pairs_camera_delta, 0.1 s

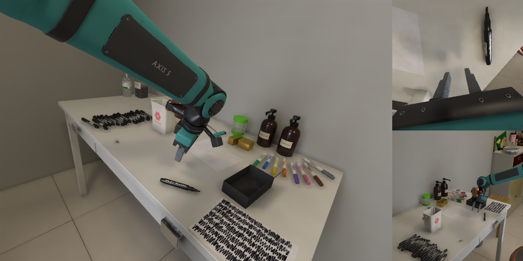R -48 77 600, -32 72 62, -39 50 -77, 34. Camera 387, 11 -91 -40

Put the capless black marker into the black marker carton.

position x=+2 y=+15 z=-47 rotation rx=+0.4 ry=-3.0 rz=-1.8
